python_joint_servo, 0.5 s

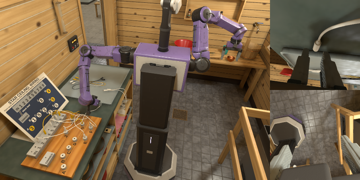R joints 156 -15 -54 116 52 -77 -43, 348 -472 361, 0 0 -100, 0 -100 0, 94. L joints 99 86 -56 110 -126 105 -56, -43 449 37, 64 -10 -76, 16 99 0, 23. Torso joints 838. Base. Camera -1019 -87 1023, 76 19 -62, 24 -97 1
right.servo_j([2.727, -0.260, -0.950, 2.022, 0.915, -1.337, -0.756])
right.gripper.move(0.094)
left.servo_j([1.721, 1.500, -0.978, 1.916, -2.198, 1.831, -0.980])
left.gripper.move(0.023)
torso.move(0.838)
base.move(0.000, 0.000, 0.000)

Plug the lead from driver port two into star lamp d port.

right.servo_j([2.727, -0.260, -0.950, 2.022, 0.915, -1.336, -0.756])
left.servo_j([1.748, 1.584, -0.939, 1.839, -2.215, 1.776, -0.936])
